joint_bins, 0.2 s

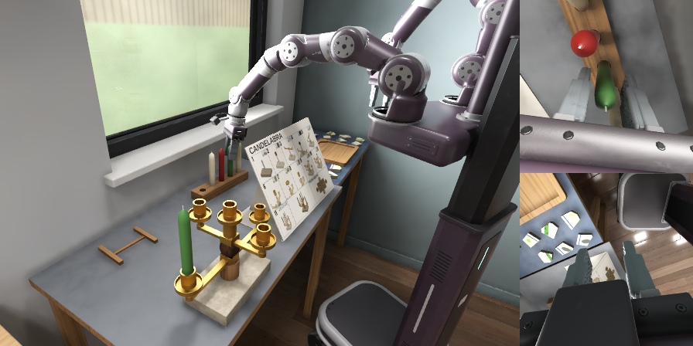R joints -15 -8 40 115 -1 32 95, 321 -121 320, 0 -1 -100, -98 -18 0, 40. L joints 20 68 18 49 -14 40 -110, 559 405 125, 2 17 -98, 99 -17 -1, 37. Torso joints 819. Base. Camera -378 935 582, 73 -52 -44, -57 -82 5

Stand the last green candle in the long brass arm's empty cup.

128 128 128 128 128 128 128 109 128 132 127 125 128 127 128 100 128 128 128 128
